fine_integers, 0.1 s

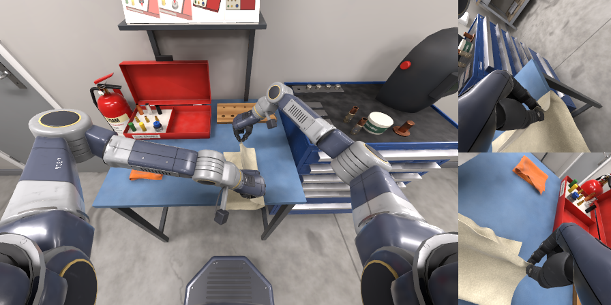R 589 -52 944, 0 0 -100, 6 100 0, 0, tips 14 41 124, 16 52 126, 6 45 63, -10 43 56, -22 42 51. L 340 -68 941, 17 0 -98, -1 100 0, 0, tips 15 -42 126, 16 -54 126, 7 -45 63, -10 -43 56, -22 -42 51. Base. Head 0 52. Camera 110 0 1471, 61 0 -79, 0 -100 0
58927,-5174,94409,-973,-31364,-1,0,1356,4055,12402,1648,5219,12559,625,4525,6263,-1011,4278,5582,-2186,4160,5092,34019,-6788,94073,-204,29672,12,0,1528,-4230,12556,1632,-5357,12620,650,-4504,6288,-1004,-4342,5573,-2192,-4204,5093,0,0,0,-8,9066

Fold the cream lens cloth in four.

58856,-4080,93534,-982,-31374,-4,21,1622,5115,12036,1856,4003,12084,626,4451,6278,-1060,4214,5628,-2141,4137,5142,33939,-5790,93135,-208,29678,18,0,1607,-5719,12037,1876,-3730,12016,651,-4512,6288,-1043,-4301,5566,-2154,-4202,5093,-1,3,0,-10,9066
